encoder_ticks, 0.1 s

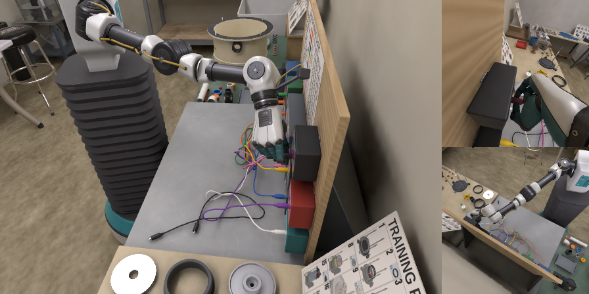R joints 71 39 20 -24 -67 95, 513 -756 1068, 37 -20 -91, -45 -89 2, 1, tips 14 35 106, 18 57 108, 7 45 63, -10 44 55, -22 42 51. Torso joints 379. Base. Camera 292 -1287 1583, 8 76 -64, 99 -15 -5
2854,2491,2275,1773,1284,3127,1,14,35,106,18,57,108,7,45,63,-10,44,55,-22,42,51,379,0,0,2048

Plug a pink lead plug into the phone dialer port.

2822,2497,2331,1798,1254,3115,0,15,33,106,18,58,108,7,45,63,-10,43,56,-22,42,51,379,0,0,2048
